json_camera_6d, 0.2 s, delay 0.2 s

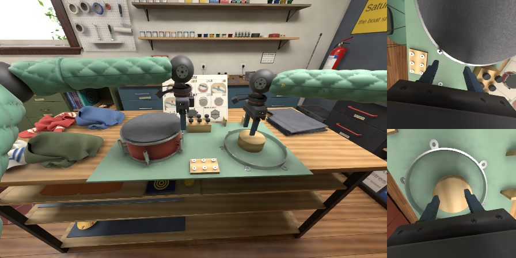R 255 -1 600, 0 85 53, -6 -53 84, 60. L -43 -26 559, 0 85 53, -6 -53 84, 60. Base. Head 1 32. Camera 422, 0 -84 -54
{"right": {"position": [0.255, -0.001, 0.600], "rotation": [-0.998, 0.032, -0.055, -0.063, -0.533, 0.844], "gripper": 0.060}, "left": {"position": [-0.043, -0.026, 0.559], "rotation": [-0.998, 0.033, -0.055, -0.064, -0.533, 0.843], "gripper": 0.060}, "base": [0.000, 0.000, 0.000], "head": [0.017, 0.557]}

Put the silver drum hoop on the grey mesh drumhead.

{"right": {"position": [0.357, 0.018, 0.605], "rotation": [-0.997, 0.035, -0.063, -0.072, -0.532, 0.843], "gripper": 0.060}, "left": {"position": [0.052, 0.012, 0.575], "rotation": [-0.997, 0.036, -0.064, -0.073, -0.533, 0.843], "gripper": 0.060}, "base": [0.000, 0.000, 0.000], "head": [0.020, 0.557]}
